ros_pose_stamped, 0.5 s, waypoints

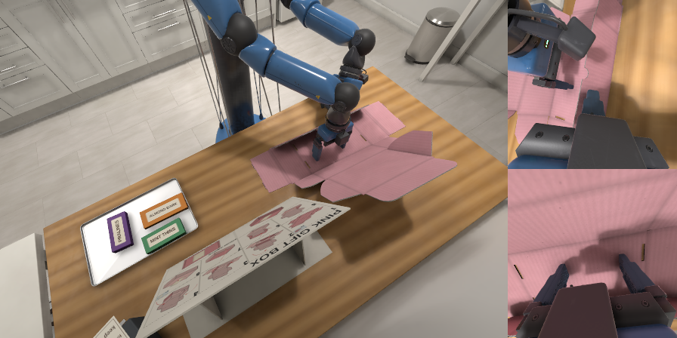R 530 56 16, 7 0 -100, -4 -100 0, 94. L 442 130 63, 34 -52 -78, -91 3 -42, 0. Base. Camera 811 -344 692, -45 19 -87, 49 87 -6
right_pose: {position: {x: 0.5303, y: 0.0557, z: 0.0157}, orientation: {x: 0.999, y: -0.019, z: 0.035, w: 0.000}}
right_gripper: {position: 0.0936}
left_pose: {position: {x: 0.4423, y: 0.1303, z: 0.0633}, orientation: {x: 0.614, y: -0.718, z: 0.326, w: 0.040}}
left_gripper: {position: 0.0000}
base: {forward: 0.0000, left: 0.0000, turn_left: 0.000}

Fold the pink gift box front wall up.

right_pose: {position: {x: 0.5263, y: 0.0542, z: 0.0068}, orientation: {x: 0.999, y: -0.017, z: 0.033, w: 0.000}}
right_gripper: {position: 0.0940}
left_pose: {position: {x: 0.4582, y: 0.1322, z: 0.0512}, orientation: {x: 0.615, y: -0.717, z: 0.327, w: 0.036}}
